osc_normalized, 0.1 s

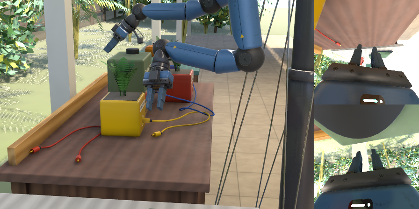R 779 112 1084, 55 38 -74, -57 82 0, 30. L 249 389 964, -29 54 -79, -94 -31 14, 30. Base. Camera -718 1470 1361, 64 -72 -26, -75 -66 -1

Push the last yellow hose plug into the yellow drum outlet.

[0.000, 0.000, 0.000, 0.000, 0.000, 0.000, 0.37, 0.067, -0.100, -0.090, -0.035, -0.048, -0.090, 0.36, 0.000, 0.000, 0.000]
